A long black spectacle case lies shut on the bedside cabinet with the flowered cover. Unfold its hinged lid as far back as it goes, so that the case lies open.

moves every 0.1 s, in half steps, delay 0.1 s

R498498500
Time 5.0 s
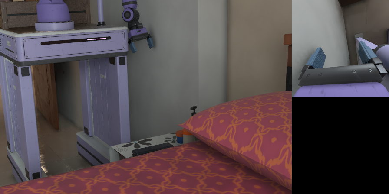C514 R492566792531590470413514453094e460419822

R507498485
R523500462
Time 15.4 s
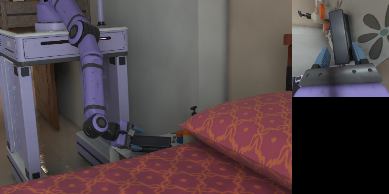C514 R488633622578547541486577438061e433535671

R498488500468496513500
R500486502466496513500
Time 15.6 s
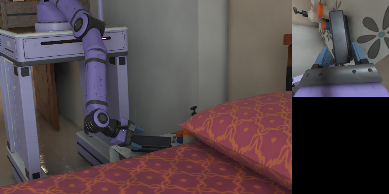C514 R488632622576555536484569430061e438528671

R501490504464496512496
R503490505464496514500
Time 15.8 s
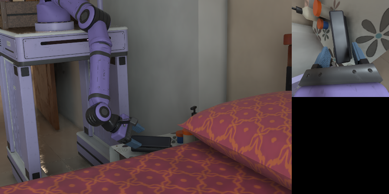C514 R488631622572562530482559421061e444520672

R503492507464496514495
R500494508466496515497
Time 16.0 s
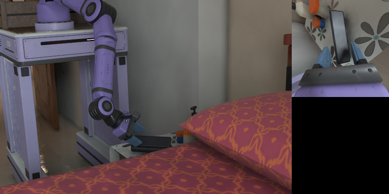C514 R488630622568570522480547414056e450514674

R502494509466498515495
R502494509466498515500
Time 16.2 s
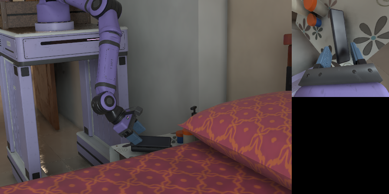C514 R488630623564576513479534408051e456508677

R502496509466498515496
R502498509466498515500
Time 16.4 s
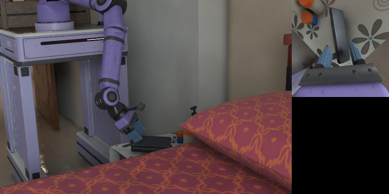C514 R489629624560580504478521405047e461504680

R502498509466500515496
R501498506466500515500
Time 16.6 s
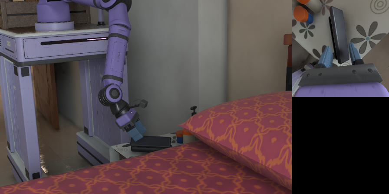C514 R489629625555583493478507403043e466501684

R501500506466500515496
R501502504466502515500
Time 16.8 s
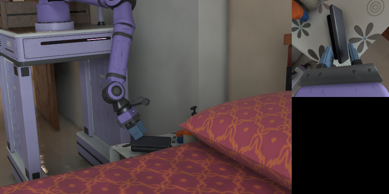C514 R489629625550585483478493403039e471500689

R501502504464502514496
R500502502464502514500e549544593
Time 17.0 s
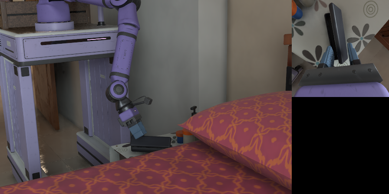C514 R489630626545585472478480405035e475501695

R500504502464502514497e548568613
R502504500464502512500e536578613
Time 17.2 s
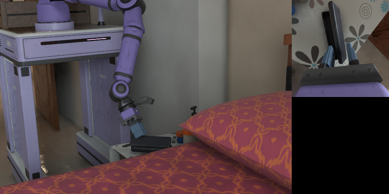C514 R489630626541583463479469407035e481505705

R502506500464502512500e524578604
R500506500469504511500e511570587
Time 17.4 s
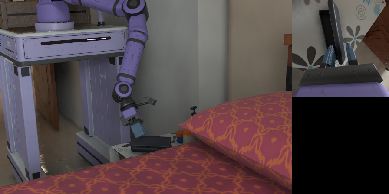C514 R489631626536579450480454414032e485513717

R500504500475504509500e503560570
R500500500487502505500
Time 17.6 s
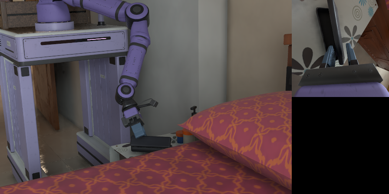C514 R489632626531574441481444419032e487520727

R500500502496500501497
R500498500
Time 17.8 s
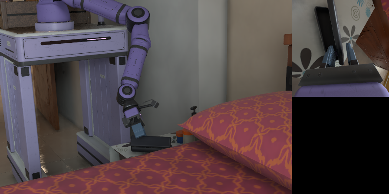C514 R489632626530573438482441421032e487524731

R500498500500500500495
hold
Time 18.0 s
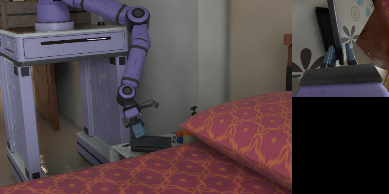C514 R490632626530573438482441422029e487524732

R500498502500500500495
hold
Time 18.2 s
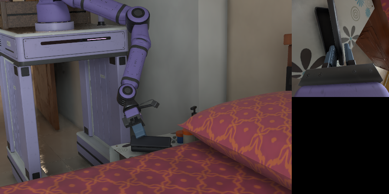C514 R490632626530573438482441422019e487524732

R498498502500500500495
hold
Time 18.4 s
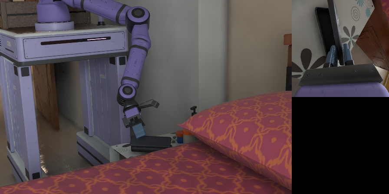C514 R490632626530573438482441422015e487524732

R500498500500500500495
hold
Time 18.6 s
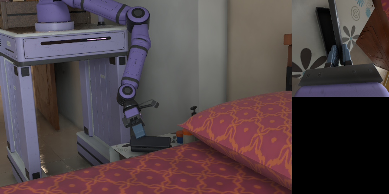C514 R490632626530573438482441422015e487524732

R500498500500500498500
R497492493507494497500
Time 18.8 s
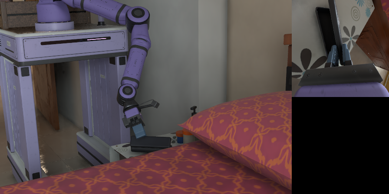C514 R490632626530573438482441422014e487524732

R497488485515488495500
R499490479524486495500
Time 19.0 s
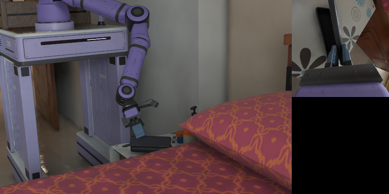C514 R489631625532574442484444419014e487523729

R499492475528482496500
R500494473530480496500
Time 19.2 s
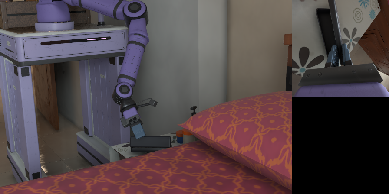C514 R489631622537579451488452413014e485517720

R500494471531480497500
R503494470531480499500
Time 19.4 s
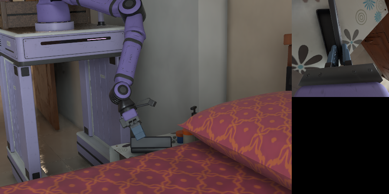C514 R490631619541583463494462408014e482513710

R504496472531480501500
R504496472531480501500
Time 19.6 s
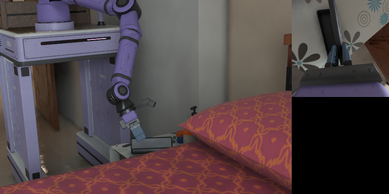C514 R490630616543587476501472404014e476510700

R506496473529480500500
R506498475528482502500
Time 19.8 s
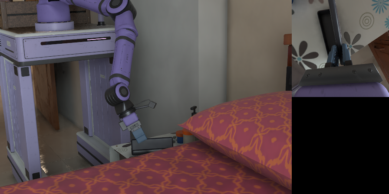C514 R490630614544589486507481402014e471511692

R505502479532486505500
R503504486534492506500
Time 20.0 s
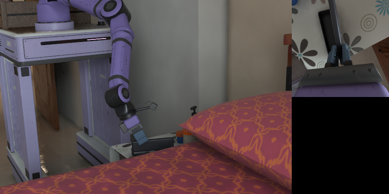C514 R491630610544590502515495401014e465514687

R502506492534498506500
R501504496528500504500
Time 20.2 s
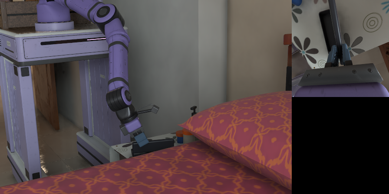C514 R492631608541590515517508402014e458520683

R500504498522500503500
R500502500514500501500
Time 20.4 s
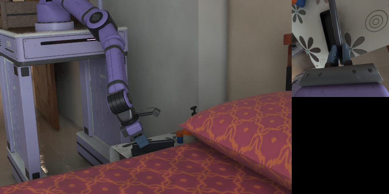C514 R492632608539589523517518403014e451526679

hold
hold
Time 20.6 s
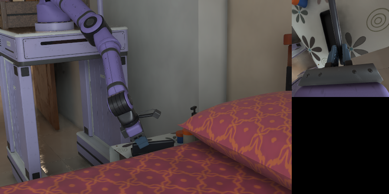C514 R492632607539588527517522404014e445530677

hold
R500500502498500498526
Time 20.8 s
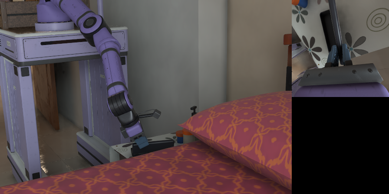C514 R492632607539588527517522404014e444530676

hold
hold
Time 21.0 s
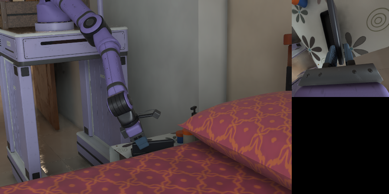C514 R491632607539588527517522404023e444530676

hold
R500488502500500500510
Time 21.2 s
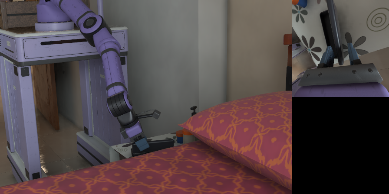C514 R491632608539588527517522404040e445530676

R500474500
R497458497500500500525
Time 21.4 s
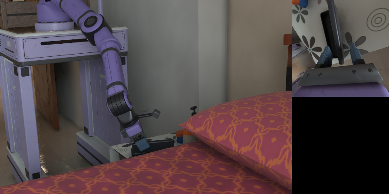C514 R491631608539588527517522404050e445529677

R488444497
R481436504498500500523
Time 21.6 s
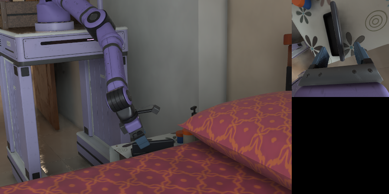C514 R491626607539588527517522404075e449525677

R468434513
R460444522
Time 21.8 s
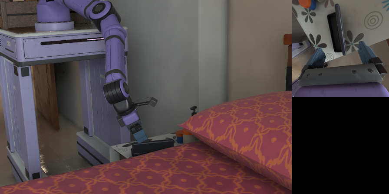C514 R489621607539588527517521404094e455517678

R457454525
R467472521
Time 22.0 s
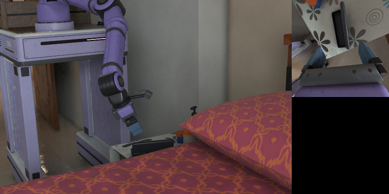C514 R484614610540588526517521404094e460508680

R483486513
hold
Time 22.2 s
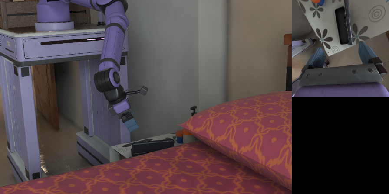C514 R481611612540588526517521404094e462503681

hold
R500498500
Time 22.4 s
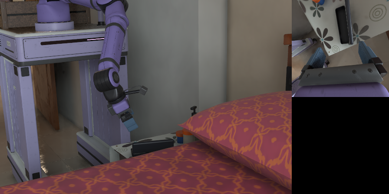C514 R481611613539588527517521404094e463503681

hold
hold
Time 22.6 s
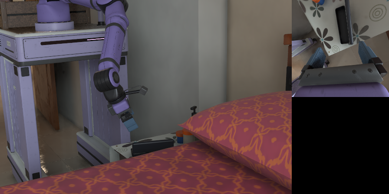C514 R481611612539588527517521404094e463503681

hold
hold
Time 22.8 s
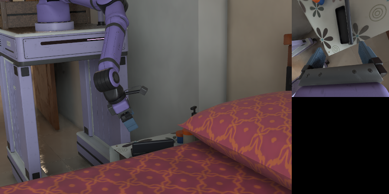C514 R481611612539588527517522404094e463503681

hold
hold
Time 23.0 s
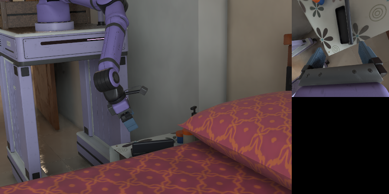C514 R481611612539588527517522404094e463503681

hold
hold
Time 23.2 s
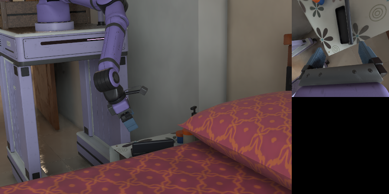C514 R481611612539588527517522404094e463503681

hold
hold
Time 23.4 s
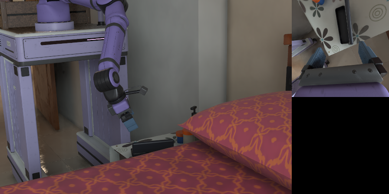C514 R481611612539588527517522404094e463503681

hold
hold
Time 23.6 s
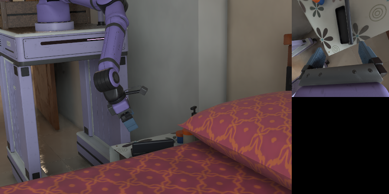C514 R481611612539588527517522404094e463503681

done
